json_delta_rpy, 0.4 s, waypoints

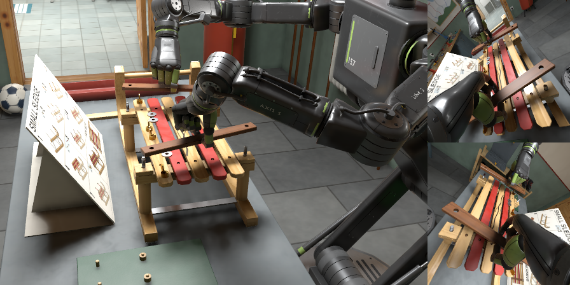R 566 -139 190, 0 -1 -100, 19 98 -1, 12, tips 18 28 107, 18 65 108, 7 45 62, -10 42 56, -22 42 51. L 563 146 192, -1 0 -100, -21 98 0, 12, tips 18 -28 107, 18 -64 108, 6 -45 63, -10 -42 56, -22 -42 51. Base. Camera 791 1019 703, -25 -83 -49, -96 26 4

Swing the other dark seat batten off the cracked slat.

{"right": {"position": {"x": -14.8, "y": -4.6, "z": 0.6}, "rotation": {"roll": 0.0, "pitch": -0.3, "yaw": -16.6}, "grip": 0.00, "thumb": {"thumb_x": 0.9, "thumb_y": 8.7, "thumb_z": -3.8}, "index": {"index_x": 1.8, "index_y": -9.6, "index_z": -4.2}, "middle": {"middle_x": 0.0, "middle_y": 0.0, "middle_z": -0.1}, "ring": {"ring_x": -0.2, "ring_y": 0.2, "ring_z": -0.3}, "little": {"little_x": 0.7, "little_y": -0.9, "little_z": 0.6}}, "left": {"position": {"x": -15.7, "y": 4.6, "z": -0.1}, "rotation": {"roll": -0.1, "pitch": 0.1, "yaw": 17.0}, "grip": 0.00, "thumb": {"thumb_x": 0.4, "thumb_y": -8.7, "thumb_z": -3.9}, "index": {"index_x": 2.0, "index_y": 9.7, "index_z": -4.0}, "middle": {"middle_x": 0.0, "middle_y": 0.0, "middle_z": -0.1}, "ring": {"ring_x": -0.5, "ring_y": 0.5, "ring_z": 0.7}, "little": {"little_x": 0.4, "little_y": 0.0, "little_z": -0.1}}, "base": {"forward": 0.1, "left": 0.0, "turn_left": 0.0}}
